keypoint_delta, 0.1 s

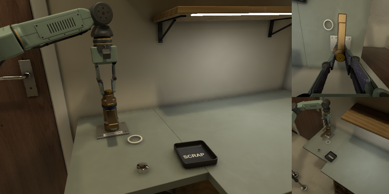R -147 164 632, 0 100 0, -95 0 -32, 29. Camera 339, -1 31 95, 100 4 0

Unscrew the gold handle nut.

R499500501503500477499500523
